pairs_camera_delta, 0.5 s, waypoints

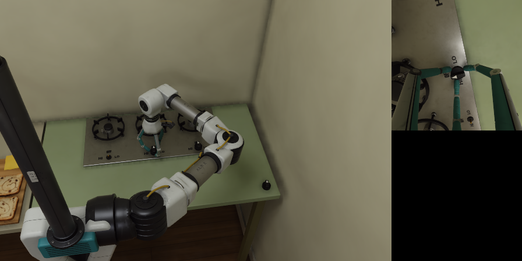R -185 88 1544, -4 69 73, -57 58 -58, 35, tips 0 -22 197, 23 13 199, -20 11 198. Base. Camera 1227, 3 -67 -74

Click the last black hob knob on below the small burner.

position x=+80 y=-15 z=-64 rotation rx=+3.0 ry=-5.6 rz=-12.0 grip=+15 thumb thumb_x=+0 thumb_y=-9 thumb_z=+2 index index_x=+5 index_y=+3 index_z=+1 middle middle_x=-8 middle_y=+4 middle_z=+2 | base forward=+0 left=+0 turn_left=+0.0
